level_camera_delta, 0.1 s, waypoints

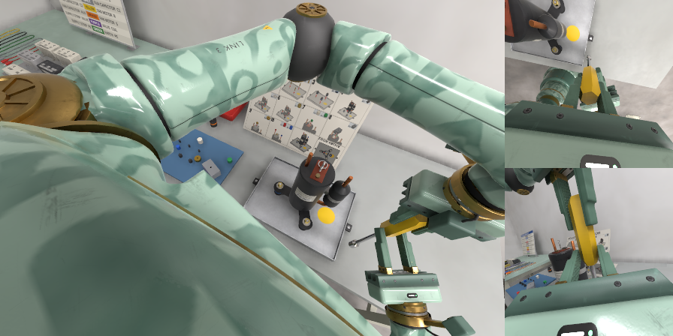R 287 424 96, -3 -25 97, 100 -1 3, 32. L 286 366 102, 0 100 1, 87 0 -50, 28. Base. Head 44 59. Camera 664, 0 86 51, 100 0 0

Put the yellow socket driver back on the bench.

R510499489499499499490 L499500500500500500518 B500500500 E499500
